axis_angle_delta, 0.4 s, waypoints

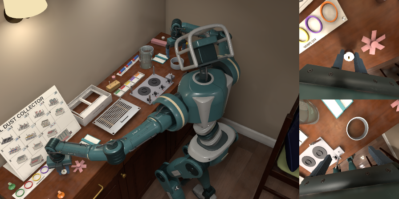R 481 -310 155, 0 1 -100, -26 -96 -1, 110. L 317 693 39, 0 -1 -100, -55 -83 0, 29. Base. Camera -629 953 1359, 53 -48 -70, -70 -72 -4

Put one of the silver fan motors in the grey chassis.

right position: 0.0 0.0 0.0
left position: 3.2 -13.9 2.9; rotation: -0.29 -0.10 -0.95 1.0; gripper: 0.1
base: 0.0 0.0 0.0
